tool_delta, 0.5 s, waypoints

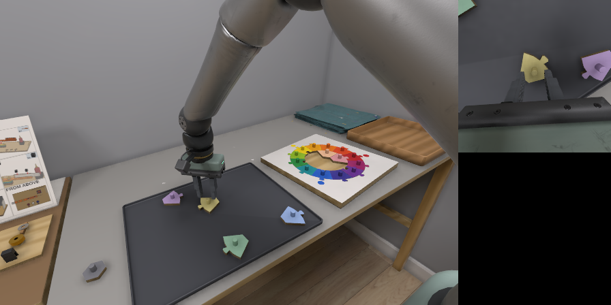R -92 388 486, 0 100 0, -97 0 25, 32. Base. Camera 437, -3 47 88, 100 7 0

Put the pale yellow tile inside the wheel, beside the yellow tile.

R500500520500500500492
